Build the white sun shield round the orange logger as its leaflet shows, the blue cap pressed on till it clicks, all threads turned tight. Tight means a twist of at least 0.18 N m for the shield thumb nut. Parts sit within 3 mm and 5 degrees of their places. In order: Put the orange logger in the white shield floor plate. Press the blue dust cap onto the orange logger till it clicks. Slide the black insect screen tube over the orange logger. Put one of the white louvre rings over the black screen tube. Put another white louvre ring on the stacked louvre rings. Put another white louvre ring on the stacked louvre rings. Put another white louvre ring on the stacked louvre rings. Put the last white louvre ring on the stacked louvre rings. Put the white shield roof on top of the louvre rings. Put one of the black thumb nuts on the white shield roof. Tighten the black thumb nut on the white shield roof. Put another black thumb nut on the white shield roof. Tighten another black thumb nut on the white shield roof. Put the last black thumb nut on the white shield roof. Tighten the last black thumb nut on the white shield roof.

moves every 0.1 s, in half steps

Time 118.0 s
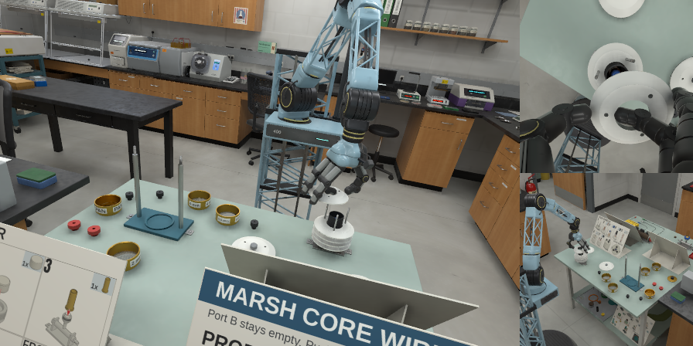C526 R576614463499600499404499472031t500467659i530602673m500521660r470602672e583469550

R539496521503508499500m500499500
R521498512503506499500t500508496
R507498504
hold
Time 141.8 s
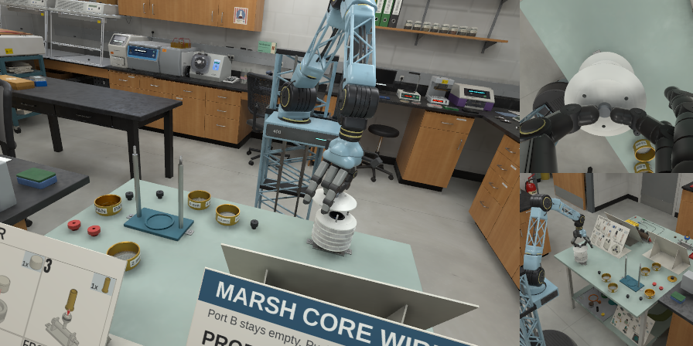C526 R570610453500600502428501431014t500478658i530595676m500515660r470598675e575471545

R525510473501500498500
R515518483
R506524490
R501524498
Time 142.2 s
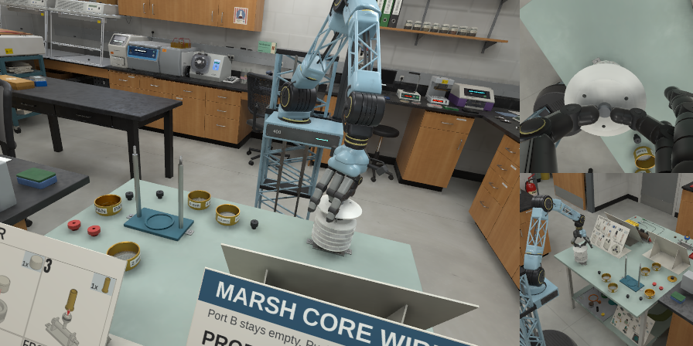C526 R573614450500600503428502431014t500478658i530595676m500515660r470598675e577475541

R502518501
hold
R500502500
hold
hold
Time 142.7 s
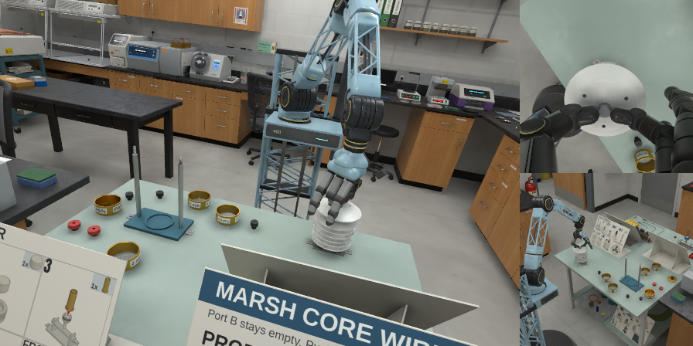C526 R573616450500600503428502431014t500478658i530595676m500515660r470598675e577476539

hold
R499510502
R499522502
R500526500
R500520500
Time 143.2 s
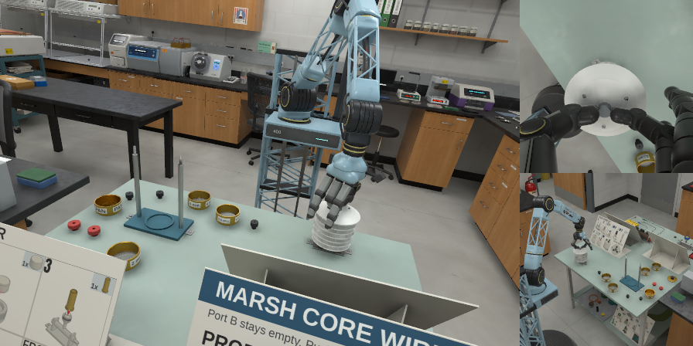C526 R573619450500600503428502431014t500478658i530595676m500515660r470598675e577477538

hold
R499504502
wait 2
Rt500503499m500496499
Rt500500499m500499500
Rt500499500m500501500
hold
Rt500498500m500502500
Rt500498500m500502500
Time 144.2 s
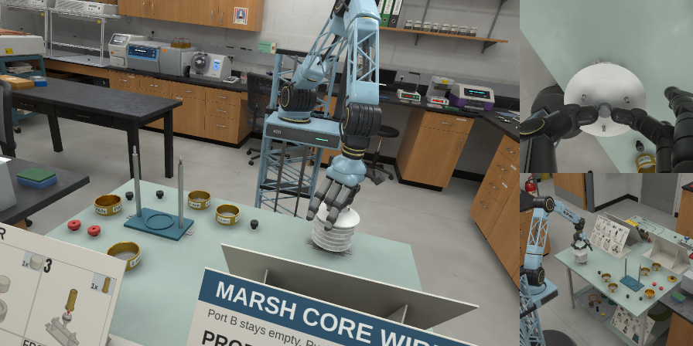C526 R573621450500600503428502431017t500477658i530595676m500517659r470598675e578477537

Rt500494500i500502499m500506500r500502499
Rt500493500i500515492m500509500r500514492
Rt500496500i500517491r500516490
Ri500516490r500515490
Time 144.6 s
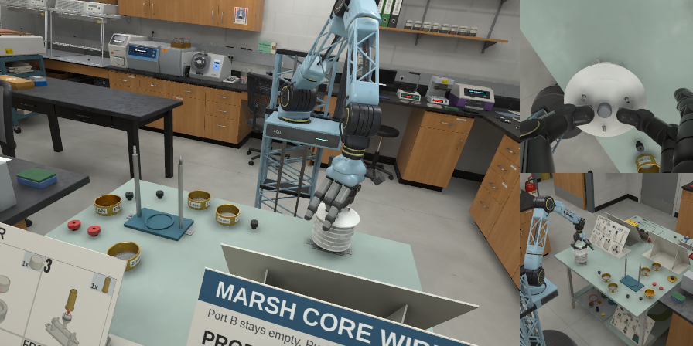C526 R573621450500600503428502431031t500471657i530609669m500525660r470611668e578477537

Ri500515489r500512491
R500488500i500513490r500511491
R500466500i500509493
R500448500i500505496r500505496
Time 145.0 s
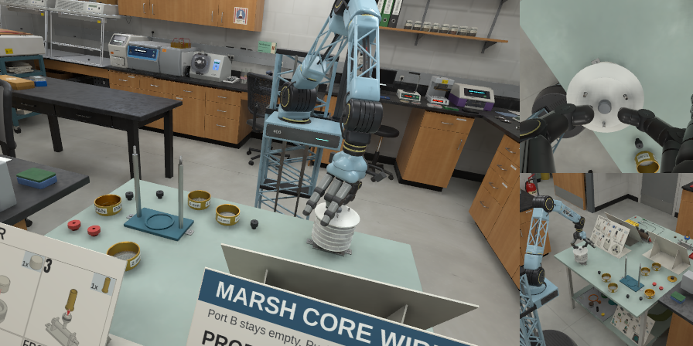C526 R573617450500600503428502431032t500471657i530623658m500526660r470623658e577476539

R500440500
R500452500
R500476500
R500494500
